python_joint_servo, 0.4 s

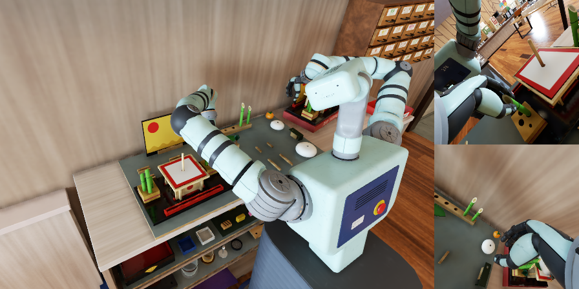R joints 130 88 -93 124 -127 97 -131, 499 -250 1056, 0 0 -100, 96 -27 0, 26, tips 13 20 104, 20 58 105, 5 59 105. L joints 115 46 -103 76 -100 142 -14, 489 175 937, -6 12 -99, 99 -15 -8, 5, tips 14 -31 104, 21 -51 106, 5 -47 105. Torso joints 163. Base. Camera -178 592 1584, 65 -44 -62, -53 -85 5
right.servo_j([2.265, 1.536, -1.624, 2.157, -2.215, 1.687, -2.282])
right.gripper.move(0.026)
right.move_thumb(0.013, 0.020, 0.104)
right.move_index(0.020, 0.058, 0.105)
right.move_middle(0.005, 0.059, 0.105)
left.servo_j([2.015, 0.808, -1.793, 1.328, -1.747, 2.480, -0.244])
left.gripper.move(0.005)
left.move_thumb(0.014, -0.031, 0.104)
left.move_index(0.021, -0.051, 0.106)
left.move_middle(0.005, -0.047, 0.105)
torso.move(0.163)
base.move(0.000, 0.000, 0.000)

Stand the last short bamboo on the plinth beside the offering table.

right.move_index(0.020, 0.058, 0.106)
left.servo_j([2.011, 0.804, -1.790, 1.327, -1.746, 2.476, -0.237])
left.gripper.move(0.000)
left.move_thumb(0.013, -0.041, 0.101)
left.move_index(0.019, -0.043, 0.103)
left.move_middle(0.005, -0.044, 0.103)
